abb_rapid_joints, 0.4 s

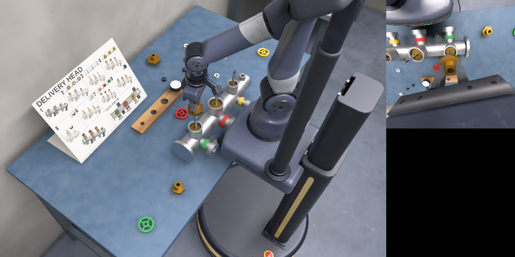R joints -36 6 117 0 58 -157, 281 163 1069, 0 0 -100, -23 97 0, 26. Torso joints 578. Base. Camera -166 812 2026, 33 -48 -81, -81 -59 2
MoveAbsJ [-36.3,6.0,116.6,-0.1,57.6,-157.2], vmax, fine, tool0;
g_MoveTo 25.7;
Set_torso [578.4];
Set_base [0.0,0.0,0.0];

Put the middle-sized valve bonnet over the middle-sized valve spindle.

MoveAbsJ [-36.4,6.6,117.6,-0.1,56.1,-153.3], vmax, fine, tool0;
g_MoveTo 0.3;
Set_base [0.1,-0.1,0.0];
